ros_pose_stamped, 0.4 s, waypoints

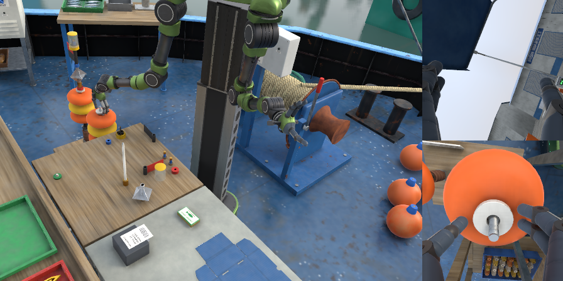R 100 -684 857, 1 -1 -100, 25 97 -1, 67, tips 0 -43 145, 12 41 146, -12 42 146. L 402 523 1431, 59 55 59, 43 40 -81, 126, tips 0 75 145, 12 -74 147, -12 -74 147. Base. Camera 1544 609 2178, -73 -28 -63, -43 90 10
right_pose: {position: {x: 0.0996, y: -0.6840, z: 0.8569}, orientation: {x: 0.126, y: 0.992, z: -0.004, w: 0.003}}
right_gripper: {position: 0.0672}
right_thumb: {thumb_x: 0.0000, thumb_y: -0.0429, thumb_z: 0.1450}
right_index: {index_x: 0.0115, index_y: 0.0410, index_z: 0.1464}
right_middle: {middle_x: -0.0115, middle_y: 0.0418, middle_z: 0.1464}
left_pose: {position: {x: 0.4023, y: 0.5227, z: 1.4312}, orientation: {x: -0.417, y: 0.182, z: -0.354, w: 0.817}}
left_gripper: {position: 0.1261}
left_thumb: {thumb_x: 0.0000, thumb_y: 0.0752, thumb_z: 0.1454}
left_index: {index_x: 0.0115, index_y: -0.0741, index_z: 0.1465}
left_middle: {middle_x: -0.0115, middle_y: -0.0741, middle_z: 0.1465}
base: {forward: 0.0000, left: 0.0000, turn_left: 0.000}

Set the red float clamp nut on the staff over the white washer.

right_pose: {position: {x: 0.0999, y: -0.6838, z: 0.8999}, orientation: {x: 0.126, y: 0.992, z: -0.004, w: 0.003}}
right_gripper: {position: 0.0675}
right_thumb: {thumb_x: 0.0000, thumb_y: -0.0427, thumb_z: 0.1449}
right_index: {index_x: 0.0115, index_y: 0.0417, index_z: 0.1464}
left_pose: {position: {x: 0.4024, y: 0.5227, z: 1.4312}, orientation: {x: -0.418, y: 0.181, z: -0.354, w: 0.817}}
base: {forward: -0.0001, left: 0.0000, turn_left: 0.000}
